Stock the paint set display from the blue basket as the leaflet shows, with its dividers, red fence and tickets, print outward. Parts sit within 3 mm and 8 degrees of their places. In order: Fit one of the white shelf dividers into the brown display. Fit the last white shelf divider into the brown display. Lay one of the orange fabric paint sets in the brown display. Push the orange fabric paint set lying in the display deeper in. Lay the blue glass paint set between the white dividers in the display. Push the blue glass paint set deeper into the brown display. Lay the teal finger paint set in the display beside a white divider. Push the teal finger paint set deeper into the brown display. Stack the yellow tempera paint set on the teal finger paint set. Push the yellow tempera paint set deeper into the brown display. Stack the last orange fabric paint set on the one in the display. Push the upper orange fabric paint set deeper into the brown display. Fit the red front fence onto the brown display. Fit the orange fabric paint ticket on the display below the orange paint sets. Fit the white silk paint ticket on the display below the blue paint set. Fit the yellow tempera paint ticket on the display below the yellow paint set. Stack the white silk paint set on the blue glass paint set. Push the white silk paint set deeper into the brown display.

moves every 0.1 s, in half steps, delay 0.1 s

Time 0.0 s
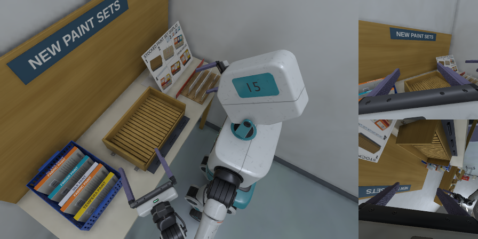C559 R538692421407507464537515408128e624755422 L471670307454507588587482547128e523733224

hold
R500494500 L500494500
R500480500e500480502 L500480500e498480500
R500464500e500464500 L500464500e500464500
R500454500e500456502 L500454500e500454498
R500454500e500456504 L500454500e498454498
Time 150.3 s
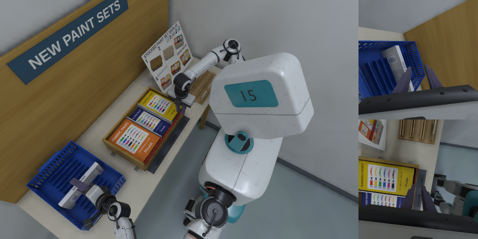C559 R517730402504600509586501449022e574658441 L401718295419540543474410534045e489676200

R565498584507500495500
R565502586509500495500
R563508586509500495500e582516507
R563512584507500495500e582520503
R561516584507500495500e578524499
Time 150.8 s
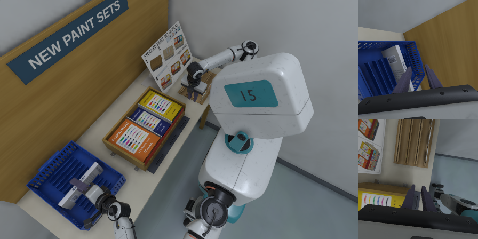C559 R534731425508599514586500450022e598663445 L401717295419540543474410534045e489676200

R561524584506500497500
R559528584506500497500
R557530581506500497500
R557534581506500497500
R555534581506500497500
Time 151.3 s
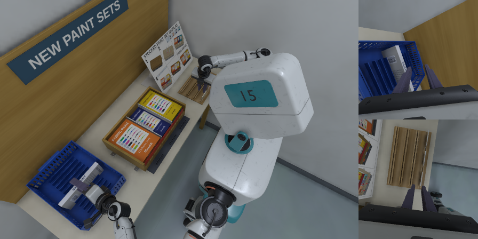C559 R550739448511598519586500450022e618671442 L401717295419540543474410534045e489676200

R553534577
R546528566504502498500
R539522556504502498500
R525516538504500498500
R516510524
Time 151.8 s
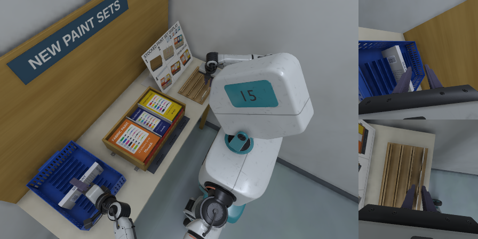C559 R562746464513597522586500449022e627675438 L401717295419540543474410534045e489676200

R507504511
hold
hold
hold
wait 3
R509512511
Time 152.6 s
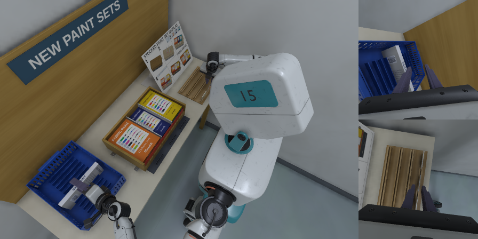C559 R563746466513597523586500449022e628676438 L401718295419540543474410534045e489676200

R518526522
R520538522
R515540515
R507532509
R502520504
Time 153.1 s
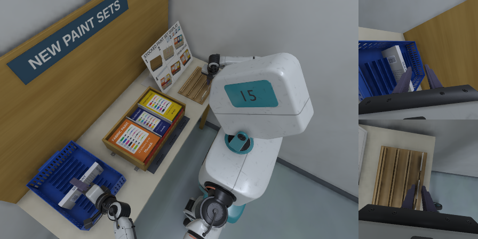C559 R567755470513597522586500449022e630677437 L401718295419540543474410534045e489676200

R500510502
hold
hold
R500500500500500500478
hold
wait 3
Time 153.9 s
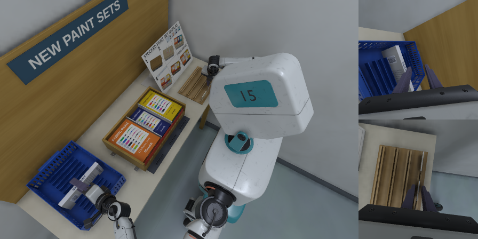C559 R567757471513597523586500449008e629677437 L401718295419540543474410534045e489676200

hold
hold
hold
R500474498
R496448496
R486434479
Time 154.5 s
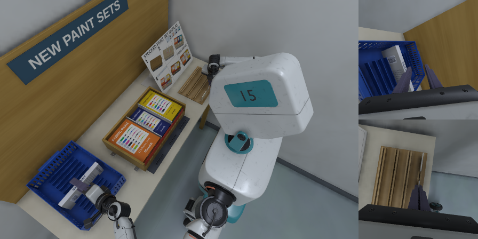C559 R566751470513597523586501449002e630676437 L401717295419540543474410534045e489676200

R476434458
R460454434
R449480417
R444496409e444480523
R444500407e434474522
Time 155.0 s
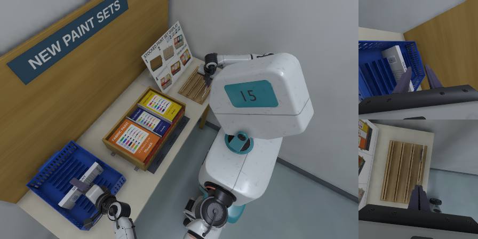C559 R555741452513596523586500449002e621673441 L401717295419540543474410534045e489676200

R444502407e426472521
R444502409e418474519
R444500409
R444500409
R442500408
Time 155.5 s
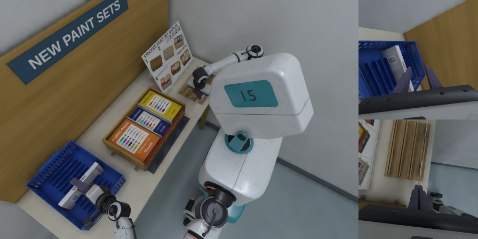C559 R540741426514596523586500449002e597666445 L401717295419540543474410534045e489676200

R442500408e390478492
R444502407e391478484
R444500409
R444500409
R444500409
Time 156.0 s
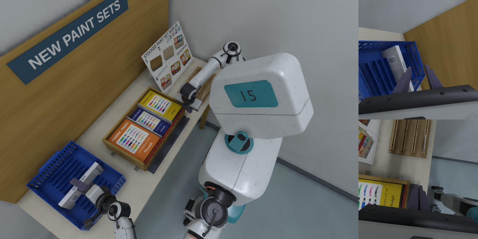C559 R525741401514596523586500449002e566662440 L401717295419540543474410534045e489676200

R444500409
R442500408
R442502408e410496434
R444500409
R444500409
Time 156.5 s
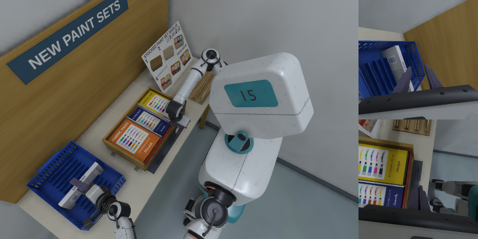C559 R509741376514596523586500449002e539661423 L401718295419540543474410534045e489676200

R444500409
R444500409
R444502409
R444508411
R447516417498498504500
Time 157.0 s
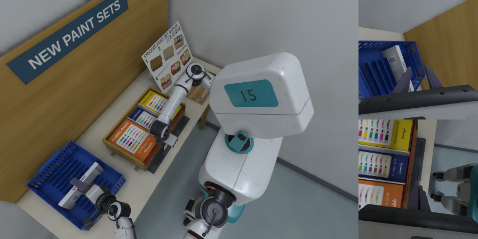C559 R494742351514596523586499449002e523664399 L401718295419540543474410534045e489676200

R457534438493498505500
R469548463491500507500
R482546482491500505500
R491532493494500503500
R496514498
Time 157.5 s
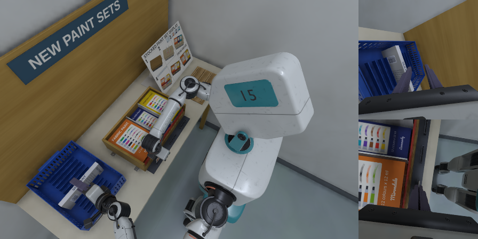C559 R487752340510598517586500449002e519671391 L401718295419540543474410534045e489676200

hold
R500500500
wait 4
R500502502
R502506504
R502510504
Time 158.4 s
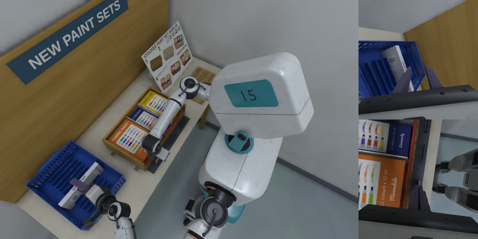C559 R487753341510598517586500449002e519671391 L401718295419540543474410534045e489676200

R500510500
R500508500
R502506504
R503502506
R502502502504500498500
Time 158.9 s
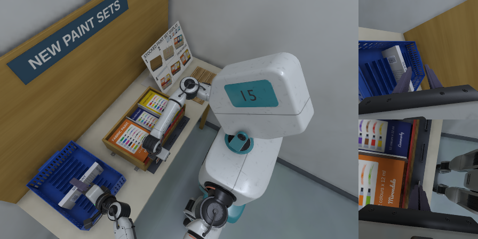C559 R487755341510598516586500449002e519672392 L401718295419540543474410534045e489676200

R502504502510500495500
R500508500510500495500
R500510500506500497500
R500510500
R500508500
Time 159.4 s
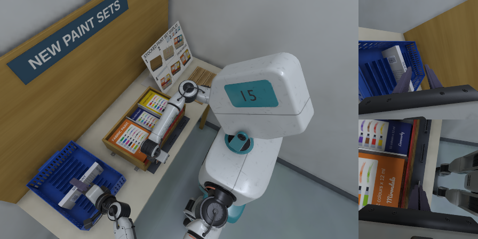C559 R487757341513597522586500449002e518673387 L401718295419540543474410534045e489676200

hold
hold
R500500500500500500512
hold
hold
R500496500
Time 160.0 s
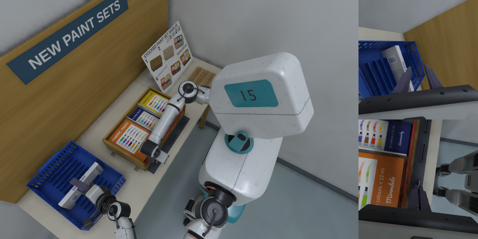C559 R487757341513597522586500449014e518674387 L401718295419540543474410534045e489676200

R502474498
R508452503500500500508
R524446526502500498500
R539454556
R549472577
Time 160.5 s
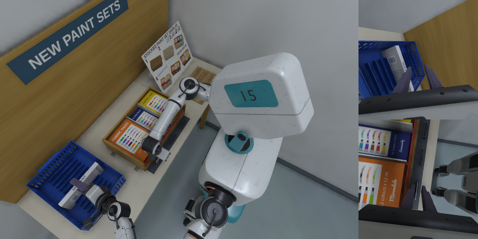C559 R490747345513596523586501450022e521667394 L401718295419540543474410534045e489676200

R554490587502500498500
R556498591
R556500591502500496500
R556500591502500496500e556486571
R554500591504500496500
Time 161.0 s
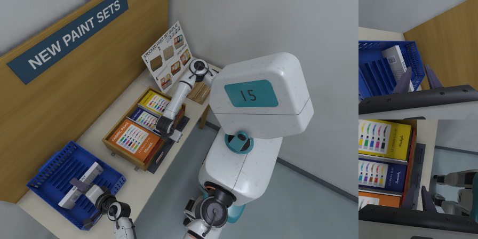C559 R505745368514596524586500450022e534663418 L401718295419540543474410534045e489676200

R554500591
R554500591
R556500591502500498500
R554498591504500498500
R554498589504502496500
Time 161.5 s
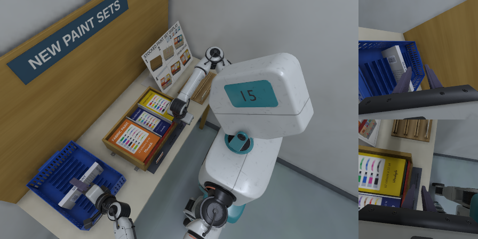C559 R520745394514595526587501450022e557662436 L401717295419539543474410534045e489676200

R556498589e591498538
R556500591502500498500
R554500591504500498500
R554500591
R554500589502500498500
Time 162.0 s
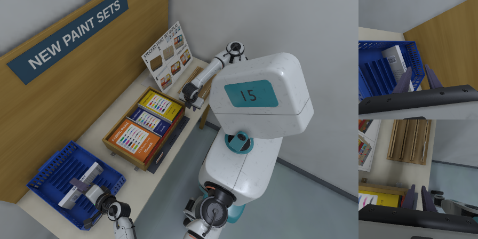C559 R535745418516595528586500449022e585664445 L402718295419540543474410534045e489676200

R554500589
R554502591
R552502591
R552502591
R552502591
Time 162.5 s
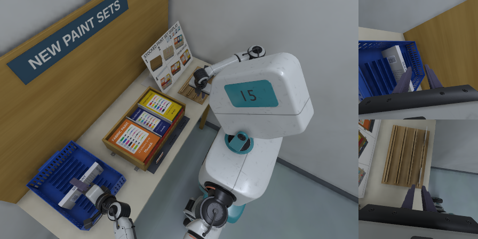C559 R550745443516595528586500449022e613671444 L401718295419540543474410534045e489676200

R552502591
R552502591
R554504589
R554504589
R550502587
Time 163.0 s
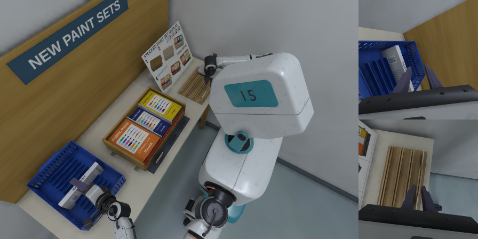C559 R564746468517595528586500449022e628676438 L401718295419540543474410534045e489676200

R543502576
R535502561
R524500542
R516500526
R507500513
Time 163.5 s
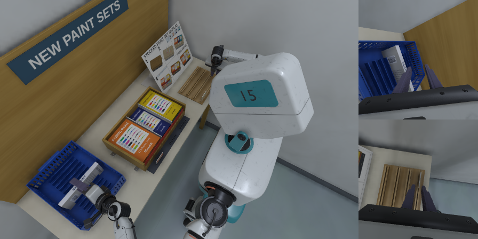C559 R574746485516594528586500449022e632677436 L401718295419540543474410534045e489676200

hold
hold
hold
hold
hold
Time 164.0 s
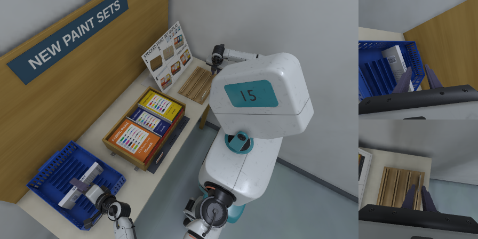C559 R575746486517594529586500449022e632677436 L401718295419540543474410534045e489676200

hold
R509514511
R516528520
R518538520
R513538515
R507532509
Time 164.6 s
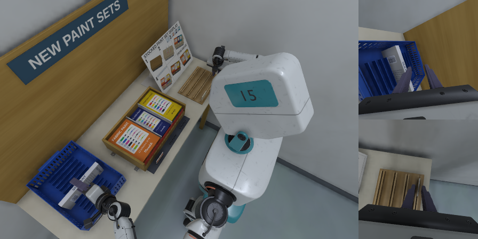C559 R578754490517594529586500449022e632677436 L401718295419540543474410534045e489676200

R504522504
hold
hold
R500500500500500500478
hold
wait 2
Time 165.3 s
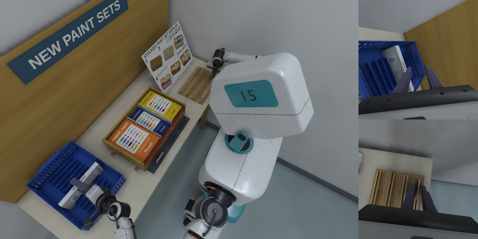C559 R578757490517594529586500449022e632677436 L401718295419540543474410534045e489676200

hold
hold
hold
hold
R498474500
R496450496
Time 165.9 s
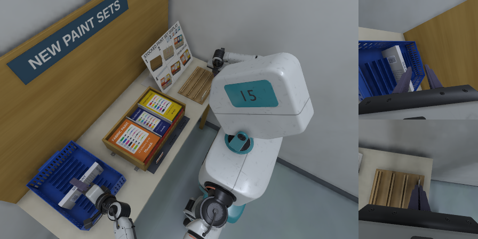C559 R578754490517594529586500449002e632677436 L401718295419540543474410534045e489676200

R488434479
R476434458
R460454434
R449480417
R444496411
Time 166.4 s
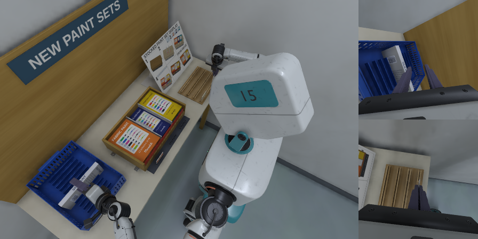C559 R570741477517594529586501449002e631676436 L401718295419540543474410534045e489676200

R444500409
R444502409
R444502409
R442502406e436480524 Le500500498
R442500408e426478523
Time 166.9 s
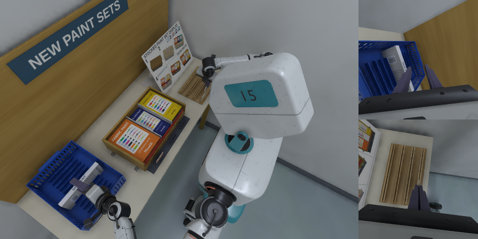C559 R555741451517594529586500449002e617673442 L401717295419540543474410534045e489676200

R444498411e416476519
R444502407
R442500408
R444500409
R444500409
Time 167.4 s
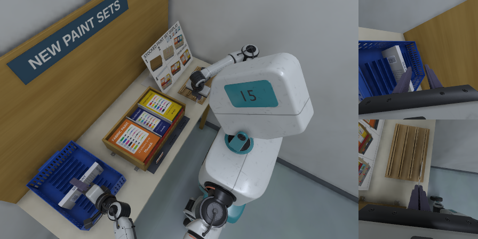C559 R539741426517594529586500449002e591667446 L401718295419540543474410534045e489676200

R444500409
R444500409e390486476
R444502409e391486466
R442500408
R442500408
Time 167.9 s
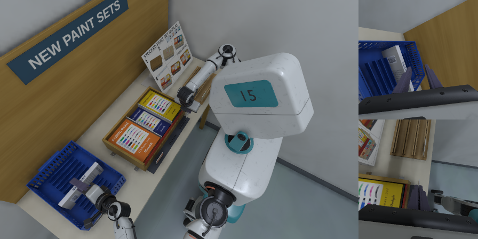C559 R524741401517594529586500449002e560665438 L401718295419540543474410534045e489676200

R444500409
R444502409
R444508411
R447516419498498502500
R457534438493498505500
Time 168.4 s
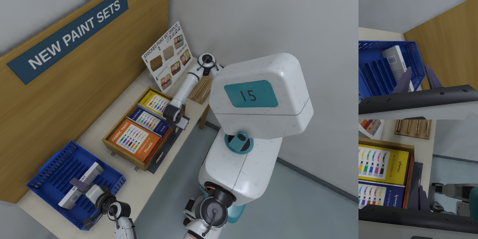C559 R509743377517594529586500449002e536667420 L401718295419540543474410534045e489676200

R469550461489500507500
R483546482491500505500
R493530493496500504500
R496514498
R498504500498500502500
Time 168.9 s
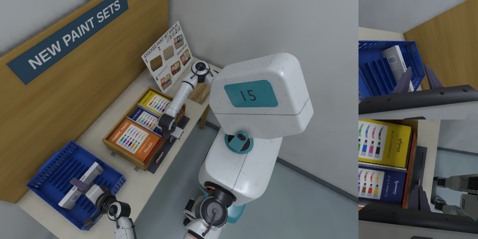C559 R504752371514596524586500449002e534673418 L401718295419540543474410534045e489676200

hold
R502500502500500500500
hold
R500500500
hold
hold
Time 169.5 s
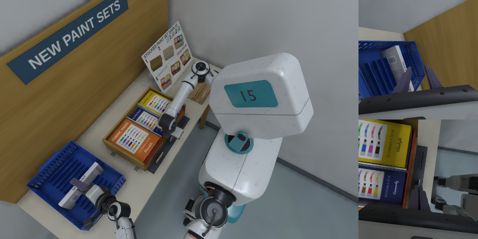C559 R504752371513596523586500449002e534673418 L401718295419540543474410534045e489676200

hold
R500504498
R500508496
R500510498
R500510500
R502508502
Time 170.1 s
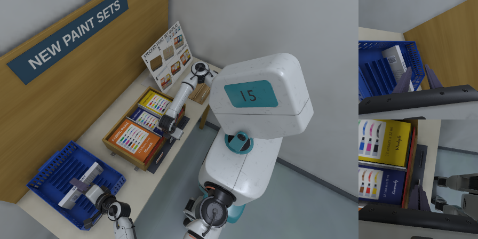C559 R504754371514596523586500449002e534674418 L401718295419540543474410534045e489676200

R502504504
R502502504504500498500
R500502502508500497500
R500504500509500495500
R500508500509500495500
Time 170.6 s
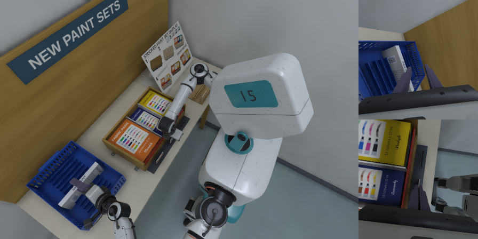C559 R504755371515595527586500449002e532674416 L401718295419540543474410534045e489676200

R500510500
R500510500
hold
R500502500
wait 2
R500500500500500500512
hold
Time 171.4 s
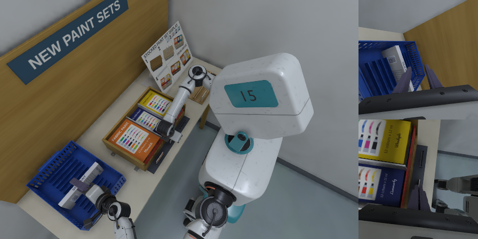C559 R504757371517594529586500449002e530675414 L401718295419540543474410534045e489676200

hold
R500496500
R502474498
R508452501500500500508
R524446524
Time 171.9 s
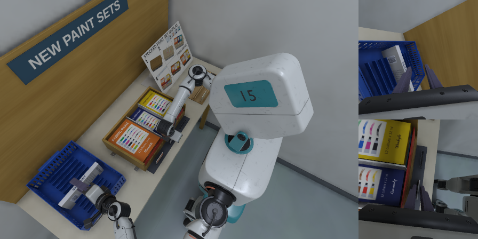C559 R504753371516594529586501449022e531672415 L401718295419540543474410534045e489676200

R539452554502500498500e542460546
R550472575e555472555
R555490585504500496500
R556498589
R554498591504500496500
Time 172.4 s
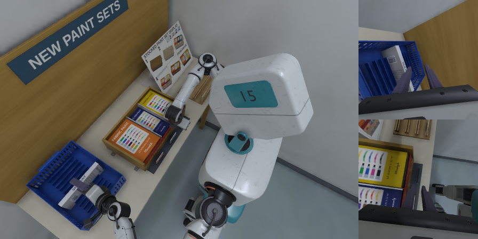C559 R516745388517594531586501450022e548666431 L401717295419540543474410534045e489676200

R554498591
R554498589504500496500
R556500589
R554500589504502498500
R554500591504500498500e594498523
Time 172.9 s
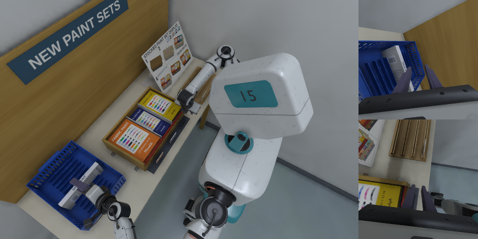C559 R531744413519592533586500450022e574667443 L401718295419540543474410534045e489676200

R552502591504500498500
R552504589
R551506585502500498500
R544506574
R537506560
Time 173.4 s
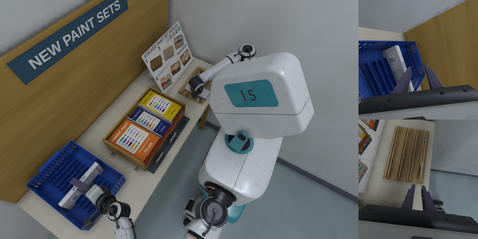C559 R546745437520592535586500449022e600669446 L402718295419540543474410534045e489676200

R525504540
R514502525
R507502513
hold
hold
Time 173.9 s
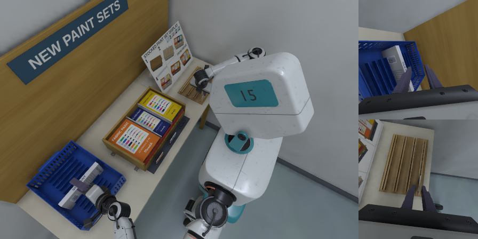C559 R551746445520591535586500449022e607671445 L401718295419540543474410534045e489676200

hold
hold
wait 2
R509512511
R518526522
R520536522
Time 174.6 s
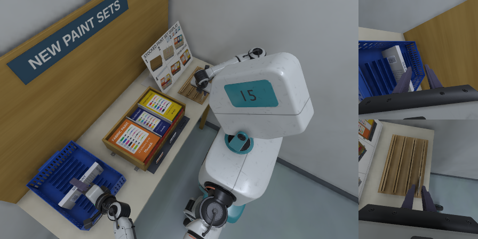C559 R552749447520591535586500449022e609672444 L401718295419540543474410534045e489676200

R515540517
R507532511
R503520506
R502510502
hold
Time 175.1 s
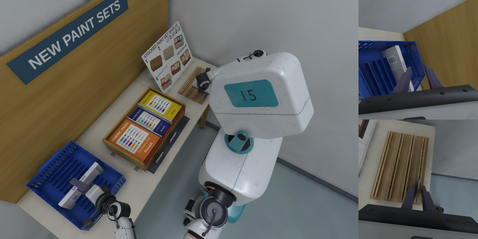C559 R555756450520591535586500449022e611674444 L401718295419540543474410534045e489676200

hold
R500500500500500500478
hold
hold
hold
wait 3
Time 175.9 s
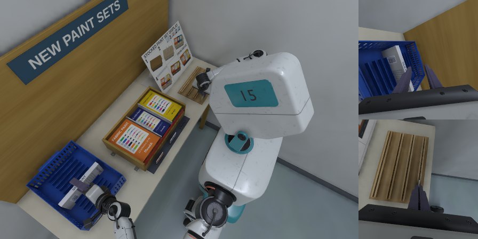C559 R555756450520591535586500449002e611674444 L401718295419540543474410534045e489676200

hold
R498478500
R496452496
R490436481
R481434464e476476504
R465452445e445470509
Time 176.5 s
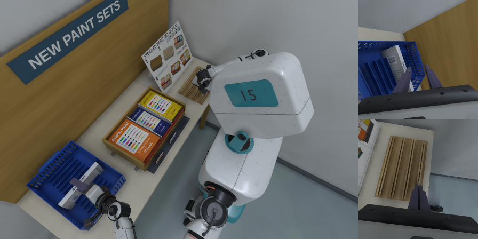C559 R553746447520592535586501449002e610671444 L402717295419540543474410534045e489676200

R450478425
R445494417
R445500415
R445500415
R445500415e395482483
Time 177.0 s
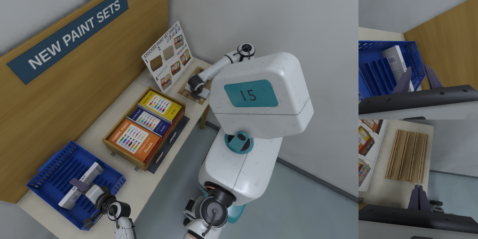C559 R540741426521591536586500449002e583666445 L401718295419540543474410534045e489676200

R443500415
R445502417
R447512419498500502500
R450522425496500504500
R461538446492500503500
